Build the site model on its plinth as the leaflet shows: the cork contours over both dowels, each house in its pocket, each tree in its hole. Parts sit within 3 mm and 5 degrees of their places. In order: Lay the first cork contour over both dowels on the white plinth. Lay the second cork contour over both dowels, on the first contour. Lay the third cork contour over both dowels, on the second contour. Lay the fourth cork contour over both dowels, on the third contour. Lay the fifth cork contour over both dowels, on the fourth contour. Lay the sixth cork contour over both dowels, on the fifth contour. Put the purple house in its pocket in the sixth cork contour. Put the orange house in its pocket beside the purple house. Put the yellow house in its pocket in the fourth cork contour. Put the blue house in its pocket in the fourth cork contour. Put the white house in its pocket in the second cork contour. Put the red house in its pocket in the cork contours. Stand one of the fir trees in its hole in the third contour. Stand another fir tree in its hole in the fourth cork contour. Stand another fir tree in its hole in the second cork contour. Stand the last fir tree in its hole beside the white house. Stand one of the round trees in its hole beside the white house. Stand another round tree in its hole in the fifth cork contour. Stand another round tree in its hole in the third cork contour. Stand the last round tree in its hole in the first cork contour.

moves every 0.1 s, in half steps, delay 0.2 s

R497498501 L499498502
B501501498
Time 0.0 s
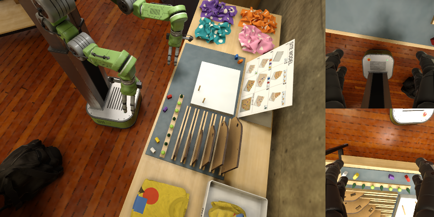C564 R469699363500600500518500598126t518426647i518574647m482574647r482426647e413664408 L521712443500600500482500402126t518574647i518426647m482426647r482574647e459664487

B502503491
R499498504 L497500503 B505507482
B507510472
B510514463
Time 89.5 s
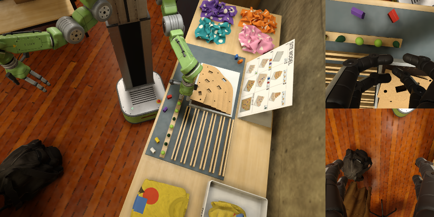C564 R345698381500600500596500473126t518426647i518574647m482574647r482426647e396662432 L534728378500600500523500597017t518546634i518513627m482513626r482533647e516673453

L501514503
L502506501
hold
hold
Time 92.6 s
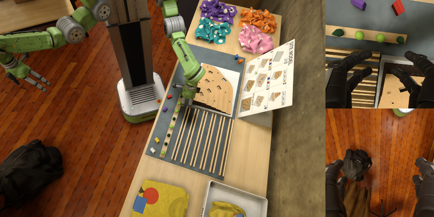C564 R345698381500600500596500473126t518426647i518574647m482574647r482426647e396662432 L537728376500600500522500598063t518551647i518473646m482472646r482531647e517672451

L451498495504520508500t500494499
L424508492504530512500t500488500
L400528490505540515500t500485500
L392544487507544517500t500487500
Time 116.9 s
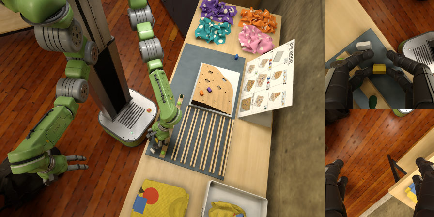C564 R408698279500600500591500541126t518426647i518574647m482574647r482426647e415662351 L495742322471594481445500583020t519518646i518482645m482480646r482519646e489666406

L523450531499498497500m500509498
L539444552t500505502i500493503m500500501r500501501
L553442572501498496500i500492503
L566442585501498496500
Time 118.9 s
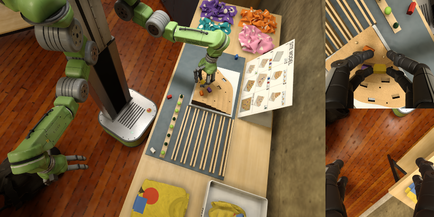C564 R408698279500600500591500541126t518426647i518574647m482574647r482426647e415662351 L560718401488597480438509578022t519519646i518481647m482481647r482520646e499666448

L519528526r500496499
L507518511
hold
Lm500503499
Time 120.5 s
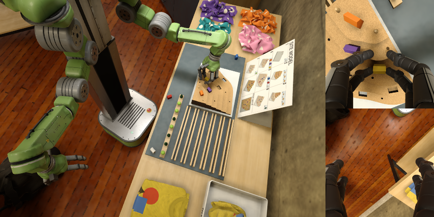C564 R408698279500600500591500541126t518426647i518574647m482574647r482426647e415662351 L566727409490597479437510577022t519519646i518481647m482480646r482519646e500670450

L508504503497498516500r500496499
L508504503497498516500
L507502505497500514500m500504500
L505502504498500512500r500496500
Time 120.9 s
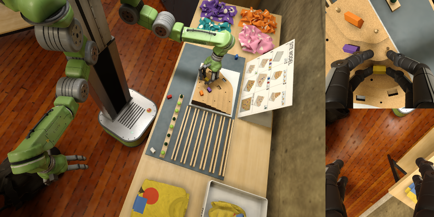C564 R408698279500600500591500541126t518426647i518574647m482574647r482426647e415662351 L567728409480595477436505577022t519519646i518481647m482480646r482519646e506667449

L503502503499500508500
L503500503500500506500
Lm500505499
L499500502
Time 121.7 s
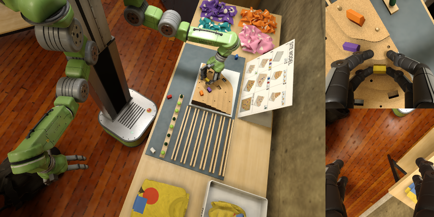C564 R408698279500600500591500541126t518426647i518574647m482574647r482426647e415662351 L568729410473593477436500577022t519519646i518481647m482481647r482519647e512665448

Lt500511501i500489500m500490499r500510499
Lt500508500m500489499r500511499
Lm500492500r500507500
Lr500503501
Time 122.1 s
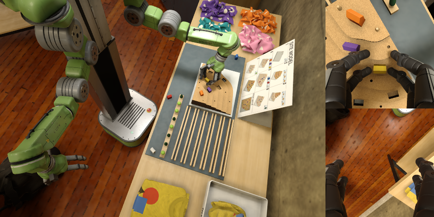C564 R408698279500600500591500541126t518426647i518574647m482574647r482426647e415662351 L568729410473593477436500577042t519529647i518472647m482473646r482528646e512665448

L499498502m500499501
L499492502
L499484502500498500500
L506474508500492500500
L515468518500484500500
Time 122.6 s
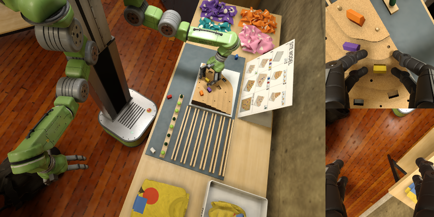C564 R408698279500600500591500541126t518426647i518574647m482574647r482426647e415662351 L568728410473593477436500577045t519530647i518470647m482469647r482531647e511665448

L532470535500466500500
L550478551500448500500
L566488566500430500500
L573498575500420500500
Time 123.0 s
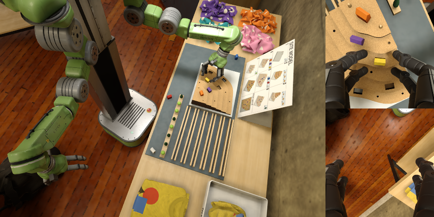C564 R408698279500600500591500541126t518426647i518574647m482574647r482426647e415662351 L573722414477594473423500564045t519530647i518470647m482469647r482531647e513662451

L578506579501416498500
L578512579501416498500
L577516576501416498500
L579516577501414498500
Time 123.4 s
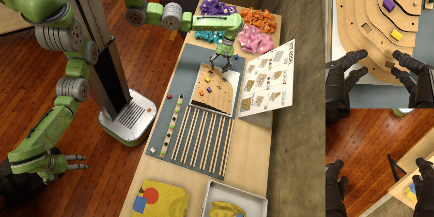C564 R408698279500600500591500541126t518426647i518574647m482574647r482426647e415662351 L589722429495593465401500513045t519530647i518470647m482469647r482531647e516662458

L579518577503414499500
L580520575503414499500
L580522573503414499500
L578526574503416499500
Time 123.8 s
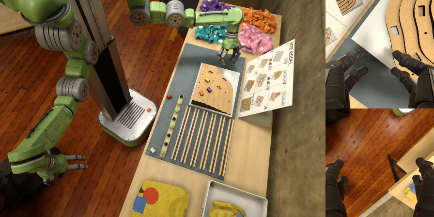C564 R408698279500600500591500541126t518426647i518574647m482574647r482426647e415662351 L606726445515594469411499454045t519530647i518470647m482469647r482531647e521662462

L577530572503418499500
L572534568501422496500
L561532555501436496500
L544530539503452499500
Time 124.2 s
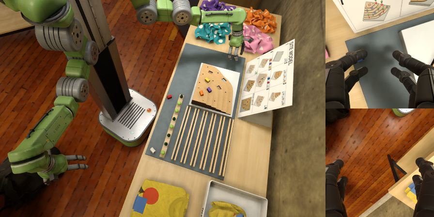C564 R408698279500600500591500541126t518426647i518574647m482574647r482426647e415662351 L623732460529594483452499412045t519530647i518470647m482469647r482531647e530660465

L526522522503472499500
L510516508503486499500
hold
L498500499
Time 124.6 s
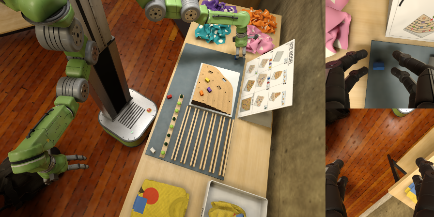C564 R408698279500600500591500541126t518426647i518574647m482574647r482426647e415662351 L632738467533594493480500402045t519530647i518470647m482469647r482531647e537658466

hold
hold
hold
hold
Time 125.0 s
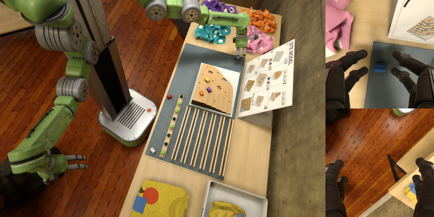C564 R408698279500600500591500541126t518426647i518574647m482574647r482426647e415662351 L632738467533594494481500402045t519530647i518470647m482469647r482531647e537658466

L496500499
L497500497
hold
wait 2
L496506501t500495500i500506500m500506500r500494500
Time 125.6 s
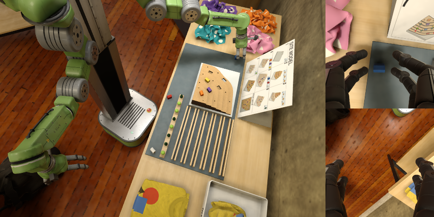C564 R408698279500600500591500541126t518426647i518574647m482574647r482426647e415662351 L632739467534594494481500402045t519530647i518470647m482469647r482531647e537658465

L495514502498498499500t500489500i500511500m500511500r500489500
L495518502t500497499i500505499m500504499r500496499
L497516501t500493498i500510497m500510497r500490497
L498512499t500496500i500504500m500504500r500496500
L498506499t500498500i500503500m500502500r500498500
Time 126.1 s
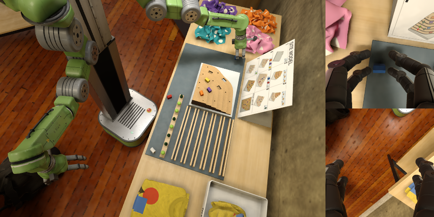C564 R408698279500600500591500541126t518426647i518574647m482574647r482426647e415662351 L631742467534594493482500402030t519524646i518478646m482477646r482523646e537659466

Lt500498500i500505499m500505499r500495499
Lt500497499i500506498m500507498r500493498
Lt500495499i500508498m500509498r500491498
Lt500496499
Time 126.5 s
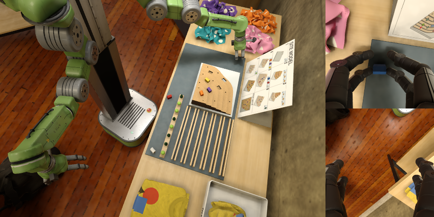C564 R408698279500600500591500541126t518426647i518574647m482574647r482426647e415662351 L631743467534594493482500402020t519519646i518484645m482480646r482520646e537660466

L497492501
L498484499t500503502i500492503m500500501r500500501
L495474496500504500500t500504502
L491466490502512501500
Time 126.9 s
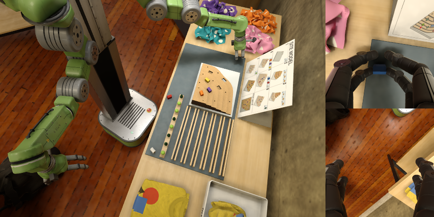C564 R408698279500600500591500541126t518426647i518574647m482574647r482426647e415662351 L631742467534594493482500402010t519515645i518490644m482481646r482519646e537659466

L481462476502528501500
L471460462502544501500
L459466447503560503500
L454470437505570504500
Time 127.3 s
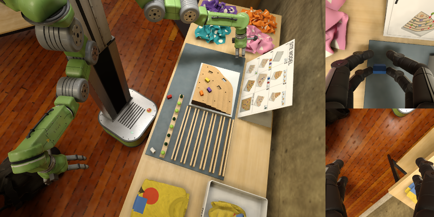C564 R408698279500600500591500541126t518426647i518574647m482574647r482426647e415662351 L629736463533594490468501405022t519519647i518481647m482480647r482520647e533659465

L450474431506576502500m500502499r500498499
L451478430506580502500
L449482429506580502500
L449484429504580501500r500498500
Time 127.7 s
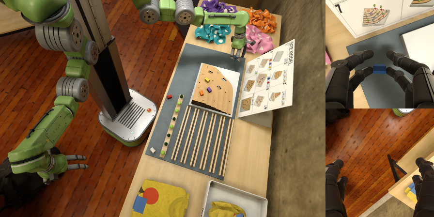C564 R408698279500600500591500541126t518426647i518574647m482574647r482426647e415662351 L619730450524595480427504432022t519519647i518481647m482480647r482520647e528659461

L449486429504580501500m500502500
L451488430504580499500r500497500
L449488427504580499500m500503499r500497499
L449488427504578499500m500503499
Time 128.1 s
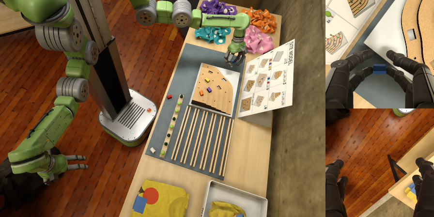C564 R408698279500600500591500541126t518426647i518574647m482574647r482426647e415662351 L609727435510596474402505482022t519519647i518481647m482480647r482520647e526659456

L449488427503578497500
L449490429503580497500
L449494429501580496500r500497499
L449496429501578496500m500503499
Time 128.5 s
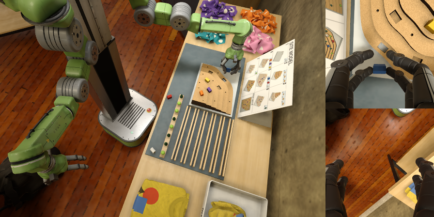C564 R408698279500600500591500541126t518426647i518574647m482574647r482426647e415662351 L598725420498597475407507537022t519519647i518481647m482480647r482520647e524658450

L452502432501574496500
L456506438499568496500
L464512451499552497500
L473516467501536498500
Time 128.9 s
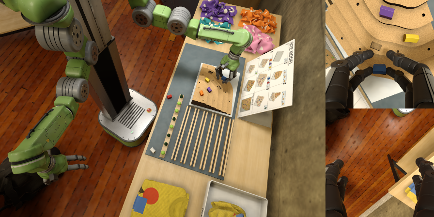C564 R408698279500600500591500541126t518426647i518574647m482574647r482426647e415662351 L588725406489598481441509580022t519519647i518481647m482480647r482520647e522659442

L486514485501520498500m500504499
L495512496
hold
L499502502r500496499
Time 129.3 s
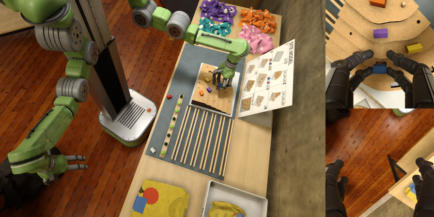C564 R408698279500600500591500541126t518426647i518574647m482574647r482426647e415662351 L583728400486598484461509592022t519519647i518481647m482480647r482520647e521661440

hold
hold
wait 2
L499498504
hold
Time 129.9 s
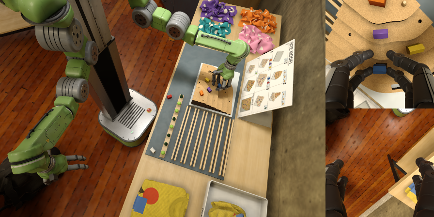C564 R408698279500600500591500541126t518426647i518574647m482574647r482426647e415662351 L583729400486598484461509592022t519519647i518481647m482481647r482520647e521661440

L499498504r500496498
hold
hold
Lm500504499r500496499
L499500504
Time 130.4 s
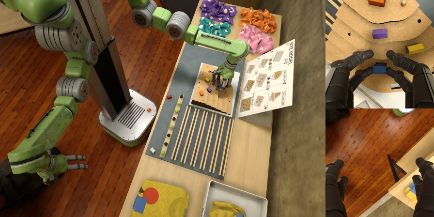C564 R408698279500600500591500541126t518426647i518574647m482574647r482426647e415662351 L583728400486598484461509592022t519519647i518481647m482481647r482519646e521661440

L501502504497500501500
L501504504496502501500
L501504504
L497506503
L495504502
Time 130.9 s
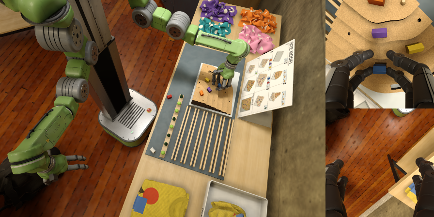C564 R408698279500600500591500541126t518426647i518574647m482574647r482426647e415662351 L584729400486597483462511592022t519519647i518481647m482481647r482519646e521661440

L492502504
L492498504m500505499r500495500
L495498502499500502500
L499500502500498506500
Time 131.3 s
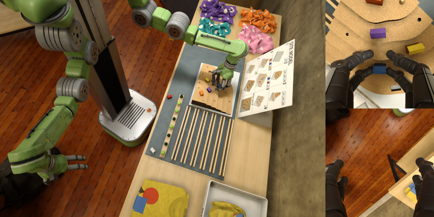C564 R408698279500600500591500541126t518426647i518574647m482574647r482426647e415662351 L583730401486597482462511592022t519519647i518481647m482481647r482519646e520662441

L504504501502498513500
L506504502503500516500
L506504502503500516500r500495498
L506504502501500515500m500505498
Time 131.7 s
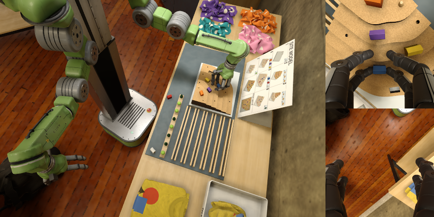C564 R408698279500600500591500541126t518426647i518574647m482574647r482426647e415662351 L583731401480596483460508592022t519519647i518481647m482481647r482519647e526659439

L506502502500500513500
L504500501501500509500r500496498
Le515510495
Re501498498 L500498500501500503500e505516498
